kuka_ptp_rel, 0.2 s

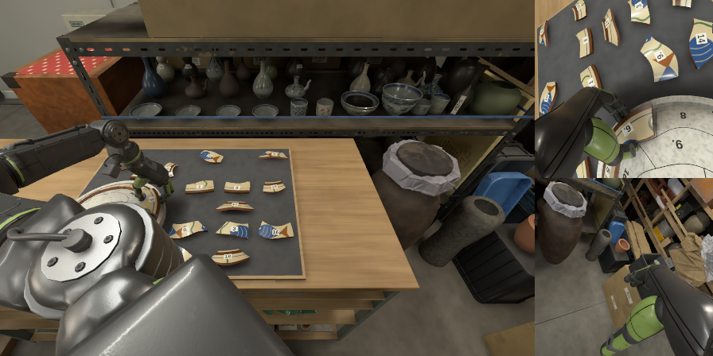R joints 46 93 -5 129 96 -92 39, 331 -352 364, 0 0 -100, 100 0 0, 96, tips 15 -12 123, 21 106 124, 4 106 125, -13 107 122, -28 104 102. L joints 95 124 -110 96 99 -68 -57, 133 609 59, -35 15 -92, -82 43 38, 39, tips 15 -20 124, 24 -75 125, 6 -73 125, -10 -42 56, -22 -42 51. Torso joints 422. Base. Head 46 46. Camera 75 58 592, 49 50 -72, 71 -70 0

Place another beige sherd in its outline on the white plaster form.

L: PTP_REL {A1 -0.04, A2 0.00, A3 0.09, A4 0.12, A5 -0.02, A6 -0.04, A7 0.13}
L: GRIP(24.2)
L: SET_thumb({thumb_x -0.1, thumb_y 5.4, thumb_z 1.4})
L: SET_index({index_x 0.1, index_y -3.8, index_z 0.8})
L: SET_middle({middle_x 0.2, middle_y -3.0, middle_z 0.8})
